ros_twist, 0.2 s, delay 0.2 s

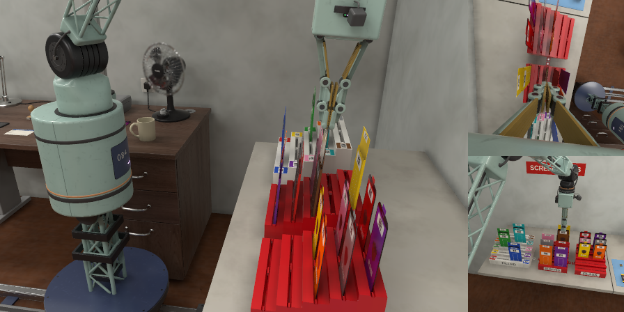R 792 -355 287, -7 0 -100, -100 0 7, 0. Base. Camera 731 -1137 535, -16 90 -40, 99 17 0

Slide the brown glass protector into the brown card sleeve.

twist: {linear: {x: -0.001, y: 0.001, z: -0.028}, angular: {x: -0.02, y: 0.00, z: 0.01}}
gripper: {position: 0.002}
cmd_vel: {linear: {x: 0.000, y: 0.000}, angular: {z: 0.00}}
